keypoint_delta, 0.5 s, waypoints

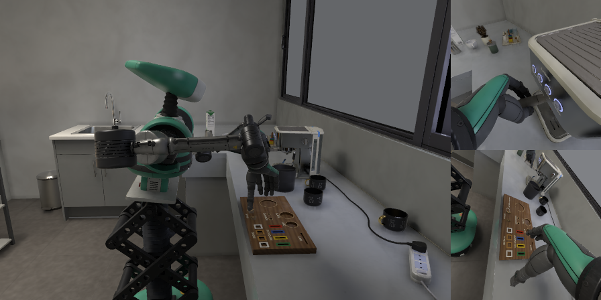R 95 353 792, 0 100 0, 42 0 91, 96, tips 15 -12 123, 21 106 124, 4 106 125, -13 107 122, -28 104 102. L 244 403 1575, 49 87 -8, -12 -2 -99, 16, tips 15 -30 124, 22 -61 126, 6 -62 125, -10 -43 56, -22 -42 51. Base. Camera 1395, 0 25 97, 100 -1 0

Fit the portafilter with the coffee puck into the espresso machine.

R500500500t500500500i500500500r500500500 L498501478506499531497499501t506469487i498518493m500513493r500500500l500500500 B500500500
